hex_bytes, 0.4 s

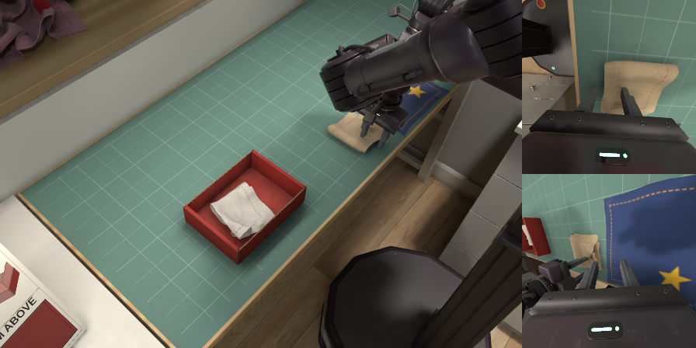R 370 886 1019, -40 85 -35, 54 53 66, 40. L 317 960 868, -3 100 2, -74 -3 67, 44. Base. Camera 979, 2 79 61, 100 -3 0

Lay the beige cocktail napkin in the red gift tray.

800800800800800800A2D7FD803859800800800996800800800
